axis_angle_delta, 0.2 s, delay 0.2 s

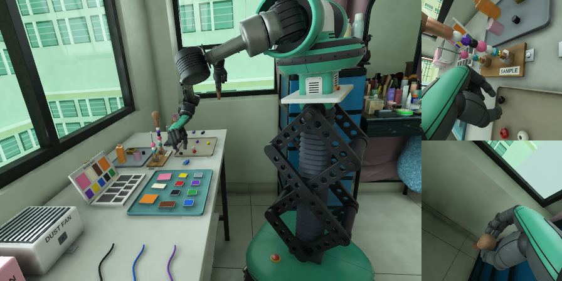R 577 -223 207, 0 -2 -100, 50 -86 2, 26, tips 15 25 124, 24 67 126, 6 67 125, -10 43 56, -22 42 51. L 461 263 35, -32 13 -94, -35 -94 -1, 10, tips 15 -29 124, 15 -65 126, 7 -44 74, -10 -40 66, -21 -39 60. Base. Camera -242 971 414, 57 -75 -34, -81 -58 -8

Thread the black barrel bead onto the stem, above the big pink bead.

right position: 0.0 0.0 0.0; gripper: 1.2; thumb: 0.1 1.1 -0.2; index: -0.1 -0.5 -0.1; middle: 0.0 -0.6 -0.2; ring: 0.0 0.0 0.0; little: 0.0 0.0 0.0
left position: 0.0 0.2 -1.0; rotation: -0.08 -0.84 -0.53 0.1; gripper: 1.1; thumb: 0.0 0.0 0.0; index: 0.0 0.0 0.0; middle: 0.0 0.0 0.0; ring: 0.0 0.0 -0.1; little: 0.0 0.0 -0.1
base: 0.0 0.0 0.0
